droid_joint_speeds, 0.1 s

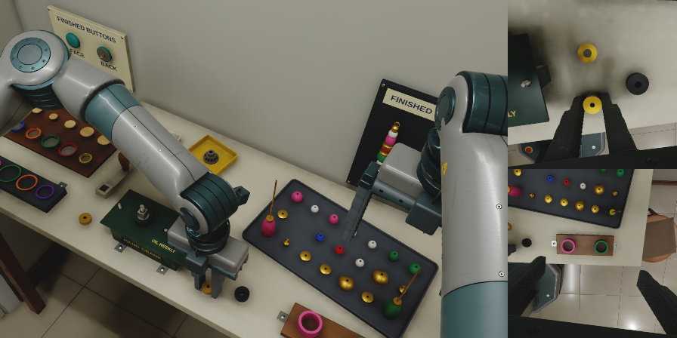R joints 143 58 -115 86 -64 113 -153, 523 -474 292, 0 0 -100, 0 -100 0, 128. L joints 109 -11 -101 90 110 -75 103, 455 -211 14, 0 0 -100, 11 -99 0, 24. Torso joints 560. Camera 136 -456 822, 57 32 -76, 55 -83 7

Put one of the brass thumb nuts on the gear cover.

[0.00, 0.00, 0.00, 0.00, 0.00, 0.00, 0.00, 0.00, 0.07, 0.02, 0.08, -0.02, 0.07, -0.08, -0.03, 1.00, 0.000]
